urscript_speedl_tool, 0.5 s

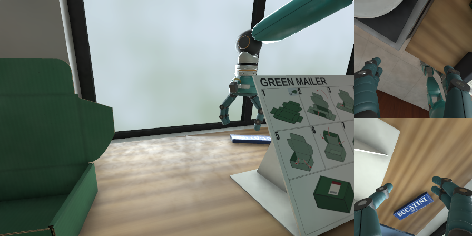R 204 152 503, 0 100 0, -75 0 66, 82, tips 0 -52 146, 12 47 147, -12 47 147. L -406 125 -117, 0 100 0, 70 0 72, 126, tips 0 75 145, 12 -74 147, -12 -74 147. Base. Head -46 15. Camera 269, 0 26 96, 100 0 0

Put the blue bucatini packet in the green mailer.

speedl(in_tool([-0.229, -0.011, 0.039, 0.00, 0.00, 1.29]), a=5) # right
rq_move(97) # right
set_thumb([0.000, 0.007, -0.002]) # right
set_index([0.000, -0.001, 0.000]) # right
set_middle([0.000, -0.001, 0.000]) # right
speedl(in_tool([0.000, 0.000, 0.000, 0.00, 0.00, 0.00]), a=5) # left
rq_move(1) # left
set_thumb([0.000, 0.000, 0.000]) # left
set_index([0.000, 0.000, 0.000]) # left
set_middle([0.000, 0.000, 0.000]) # left
set_base([0.000, 0.000, 0.000])
set_head([0.00, 0.00])
